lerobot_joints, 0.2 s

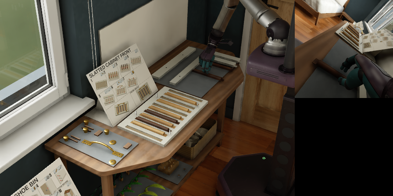R joints 27 72 -2 82 -135 -57 28, 480 -113 46, 0 4 -100, 2 100 4, 23, tips 14 28 124, 24 66 125, 6 65 125, -10 40 66, -21 39 59. Torso joints 796. Base. Camera -543 1997 1382, 48 -69 -55, -83 -56 -1
{"j1.pos": 26.9, "j2.pos": 71.6, "j3.pos": -2.3, "j4.pos": 81.5, "j5.pos": -135.0, "j6.pos": -57.0, "j7.pos": 27.8, "grip.pos": 24, "thumb_x.pos": 14.5, "thumb_y.pos": 27.7, "thumb_z.pos": 124.3, "index_x.pos": 23.9, "index_y.pos": 65.8, "index_z.pos": 125.1, "middle_x.pos": 6.0, "middle_y.pos": 65.3, "middle_z.pos": 125.2, "ring_x.pos": -9.6, "ring_y.pos": 40.2, "ring_z.pos": 65.6, "little_x.pos": -21.4, "little_y.pos": 39.0, "little_z.pos": 59.1, "t1.pos": 795.9, "forward.pos": 0.0, "left.pos": 0.0, "turn_left.pos": 0.0}

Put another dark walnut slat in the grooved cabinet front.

{"j1.pos": 27.1, "j2.pos": 72.6, "j3.pos": -2.2, "j4.pos": 81.3, "j5.pos": -134.7, "j6.pos": -56.3, "j7.pos": 27.1, "grip.pos": 24, "thumb_x.pos": 14.7, "thumb_y.pos": 27.7, "thumb_z.pos": 124.3, "index_x.pos": 23.9, "index_y.pos": 65.8, "index_z.pos": 125.1, "middle_x.pos": 6.0, "middle_y.pos": 65.7, "middle_z.pos": 124.9, "ring_x.pos": -9.6, "ring_y.pos": 40.2, "ring_z.pos": 65.8, "little_x.pos": -21.3, "little_y.pos": 39.0, "little_z.pos": 59.1, "t1.pos": 795.9, "forward.pos": 0.1, "left.pos": 0.0, "turn_left.pos": 0.0}
